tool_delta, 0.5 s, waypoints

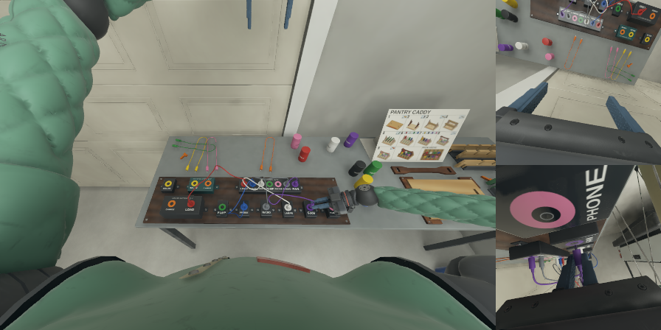R 301 739 301, -86 50 1, -1 0 -100, 13. L 65 184 703, 0 100 0, -100 0 0, 110. Base. Head 0 54. Camera 818, 0 81 58, 100 0 0

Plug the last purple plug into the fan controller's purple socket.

R518499510500500500487 L500500500 E500500
